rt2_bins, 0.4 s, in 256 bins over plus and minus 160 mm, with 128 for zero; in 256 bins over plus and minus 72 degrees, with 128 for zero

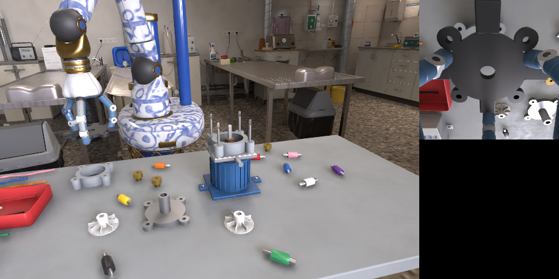R 370 -163 942, 0 1 -100, 52 86 1, 96, tips 0 -53 147, 43 24 146, -58 33 147. Base. Camera 1085 -8 1160, -91 21 -36, 23 97 -3

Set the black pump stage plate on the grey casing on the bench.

0 123 117 124 128 128 128 108 128 128 128 128 128 128 128 128 128 128 128 128
